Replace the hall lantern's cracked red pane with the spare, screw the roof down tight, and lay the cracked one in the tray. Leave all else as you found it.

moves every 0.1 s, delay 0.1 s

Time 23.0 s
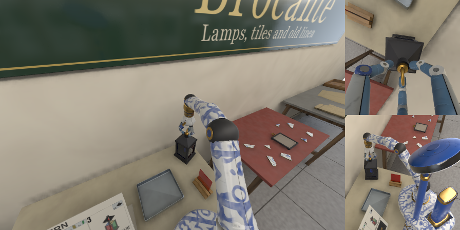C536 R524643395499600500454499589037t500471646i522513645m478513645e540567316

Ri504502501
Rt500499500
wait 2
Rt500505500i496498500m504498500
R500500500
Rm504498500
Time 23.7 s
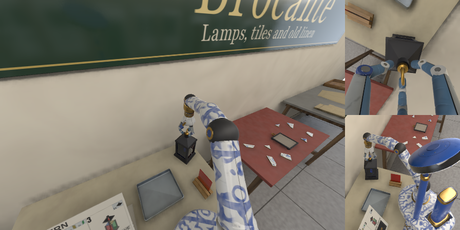C536 R524643395499600500454499589042t500471646i525514646m475514647e540567316

Rt500505500i496498500m504498500
Ri496498500m504498500
Rt500505500i496498500m504498500
Rt500505500i496498500m504498500
Rt500505500i496498500m504497500
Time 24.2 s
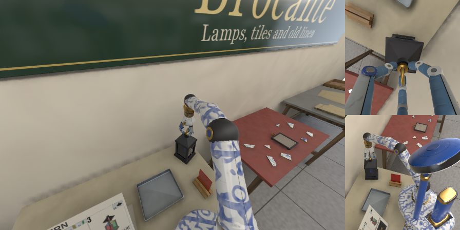C536 R524643395499600500454499589027t500480646i519511646m481511647e540568316

Rt500505500i496498500m504497500
Rt500499500i496497500m500500499
Rt500503499i497498499m504498498
Rt500507497i493495496m509495496
Rt500508496i492495495m510494495
hold
R500500500500490500500t500507497m509495496
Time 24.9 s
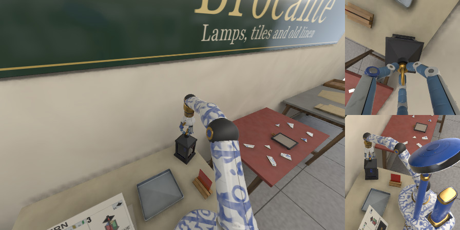C536 R524643395499600500454499589020t500483646i516509646m483509646e540568316

R500499500500471500500
R500499500500458500500
R500498500500455500500
R500497500500465500500t500508496i491494495m511495495
R500496500500483500500t500510496i490493495m512494495
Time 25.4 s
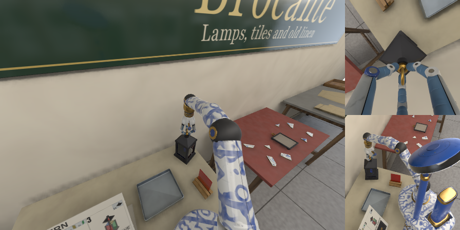C536 R524643395499600500409499542020t500482646i515509646m483509646e543568317

R499495499i489493494m513494494
hold
Rt500510495
hold
Rt500507497i494495497m514494493
